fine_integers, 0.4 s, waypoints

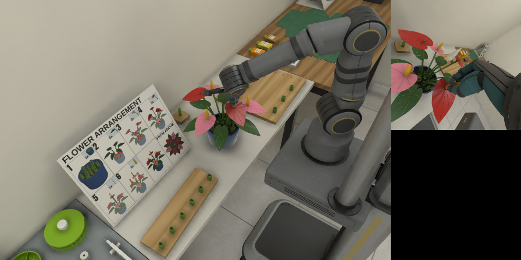R 364 76 270, 0 -5 -100, 44 -90 5, 3, tips 13 30 104, 18 45 105, 4 46 106. Base. Camera -40 738 980, 45 -51 -74, -79 -60 -7
36444,7634,27003,30098,6904,-135,251,1309,3040,10396,1826,4549,10491,360,4552,10556,0,0,0

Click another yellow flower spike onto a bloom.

36704,8041,26880,29892,6860,-344,0,1406,3824,10226,1725,4243,10388,387,4188,10392,0,3,0
